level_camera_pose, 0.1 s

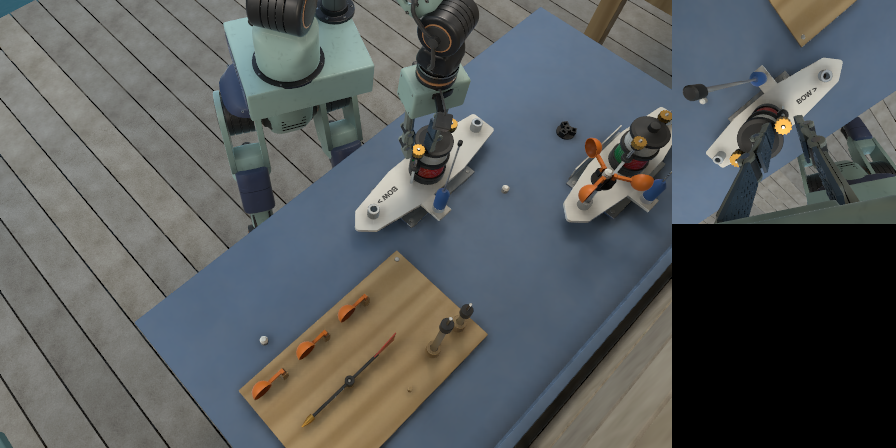R 155 824 606, -1 100 1, -94 0 -34, 34. Base. Camera 1004, 0 88 47, 100 0 0
R539706401499600501406500466034 B500500500

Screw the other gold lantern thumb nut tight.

R539706401500600501431500427034
